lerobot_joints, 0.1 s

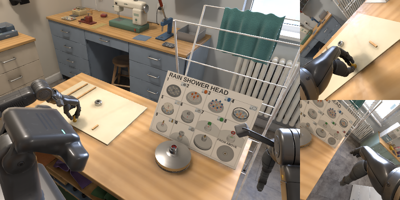R joints 109 49 -58 87 -101 96 -158, 557 -275 255, 0 0 -100, 97 24 0, 96, tips 15 -12 123, 21 106 124, 4 106 125, -13 107 122, -28 104 102. L joints 105 109 -88 115 84 -62 13, 371 521 43, 0 0 -100, -100 -9 0, 7, tips 15 -34 124, 24 -56 125, 7 -56 125, -10 -40 66, -22 -39 60. Torso joints 192. Base. Camera 61 -323 748, 57 58 -58, 73 -68 3
{"right_j1.pos": 108.6, "right_j2.pos": 48.7, "right_j3.pos": -57.7, "right_j4.pos": 87.5, "right_j5.pos": -100.8, "right_j6.pos": 96.3, "right_j7.pos": -157.7, "right_grip.pos": 100, "right_thumb_x.pos": 14.9, "right_thumb_y.pos": -12.0, "right_thumb_z.pos": 123.1, "right_index_x.pos": 21.1, "right_index_y.pos": 105.6, "right_index_z.pos": 124.2, "right_middle_x.pos": 4.0, "right_middle_y.pos": 106.3, "right_middle_z.pos": 125.3, "right_ring_x.pos": -12.5, "right_ring_y.pos": 106.7, "right_ring_z.pos": 121.6, "right_little_x.pos": -28.1, "right_little_y.pos": 104.4, "right_little_z.pos": 102.2, "left_j1.pos": 104.7, "left_j2.pos": 108.9, "left_j3.pos": -87.8, "left_j4.pos": 115.2, "left_j5.pos": 83.9, "left_j6.pos": -61.9, "left_j7.pos": 13.0, "left_grip.pos": 8, "left_thumb_x.pos": 15.1, "left_thumb_y.pos": -33.9, "left_thumb_z.pos": 124.4, "left_index_x.pos": 24.0, "left_index_y.pos": -56.3, "left_index_z.pos": 125.2, "left_middle_x.pos": 6.5, "left_middle_y.pos": -56.4, "left_middle_z.pos": 125.2, "left_ring_x.pos": -10.0, "left_ring_y.pos": -40.4, "left_ring_z.pos": 65.8, "left_little_x.pos": -21.6, "left_little_y.pos": -39.4, "left_little_z.pos": 59.7, "t1.pos": 192.1, "forward.pos": 0.0, "left.pos": 0.0, "turn_left.pos": 0.0}

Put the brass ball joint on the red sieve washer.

{"right_j1.pos": 108.5, "right_j2.pos": 48.8, "right_j3.pos": -57.7, "right_j4.pos": 87.5, "right_j5.pos": -100.8, "right_j6.pos": 96.3, "right_j7.pos": -157.7, "right_grip.pos": 100, "right_thumb_x.pos": 14.9, "right_thumb_y.pos": -12.0, "right_thumb_z.pos": 123.1, "right_index_x.pos": 21.1, "right_index_y.pos": 105.6, "right_index_z.pos": 124.3, "right_middle_x.pos": 3.9, "right_middle_y.pos": 106.3, "right_middle_z.pos": 125.3, "right_ring_x.pos": -12.6, "right_ring_y.pos": 106.7, "right_ring_z.pos": 121.6, "right_little_x.pos": -28.2, "right_little_y.pos": 104.3, "right_little_z.pos": 102.2, "left_j1.pos": 105.1, "left_j2.pos": 108.6, "left_j3.pos": -86.2, "left_j4.pos": 114.8, "left_j5.pos": 85.1, "left_j6.pos": -63.6, "left_j7.pos": 12.1, "left_grip.pos": 0, "left_thumb_x.pos": 15.9, "left_thumb_y.pos": -42.7, "left_thumb_z.pos": 121.8, "left_index_x.pos": 23.1, "left_index_y.pos": -54.5, "left_index_z.pos": 124.8, "left_middle_x.pos": 6.5, "left_middle_y.pos": -54.4, "left_middle_z.pos": 124.0, "left_ring_x.pos": -10.0, "left_ring_y.pos": -40.4, "left_ring_z.pos": 63.1, "left_little_x.pos": -20.5, "left_little_y.pos": -39.4, "left_little_z.pos": 56.8, "t1.pos": 192.2, "forward.pos": -0.1, "left.pos": -0.1, "turn_left.pos": 0.0}
